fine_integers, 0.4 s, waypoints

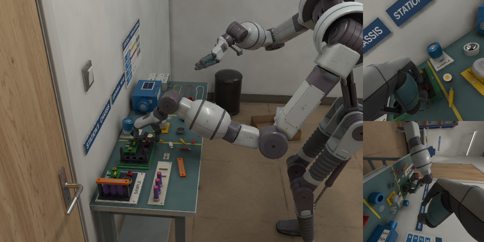R 609 -82 1074, 85 6 -53, 0 100 10, 12, tips 21 35 153, 23 81 154, 9 54 92. L 818 236 834, 0 0 -100, -100 0 0, 14, tips 24 -34 133, 25 -83 136, 9 -54 92. Base. Camera 504 1614 1807, 10 -85 -52, -99 -11 -1
60937,-8181,107447,540,21307,1081,1186,2147,3547,15287,2323,8114,15443,887,5431,9234,81784,23559,83436,-22215,22160,7,1447,2405,-3373,13337,2549,-8298,13567,858,-5422,9241,0,0,0

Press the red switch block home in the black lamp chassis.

60956,-8172,107303,428,21332,983,1177,2137,3558,15287,2404,8040,15440,886,5428,9242,81782,23559,82536,-22208,22175,81,1476,2408,-3347,13341,2525,-8309,13566,858,-5424,9255,-8,-26,0
